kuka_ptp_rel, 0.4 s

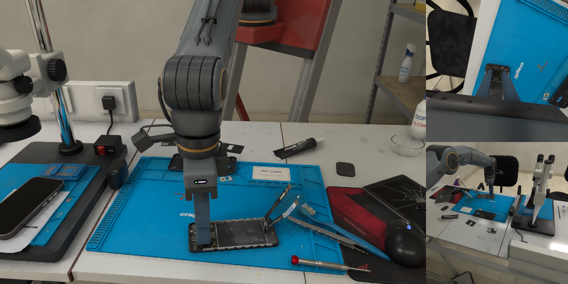R joints -39 72 43 0 66 73, 677 509 23, -1 0 -100, -57 -82 1, 27. Torso joints 613. Camera 945 882 452, -54 -69 -48, -78 63 -2

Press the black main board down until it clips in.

PTP_REL {A1 0.00, A2 0.63, A3 -0.37, A4 0.00, A5 -0.24, A6 0.00}
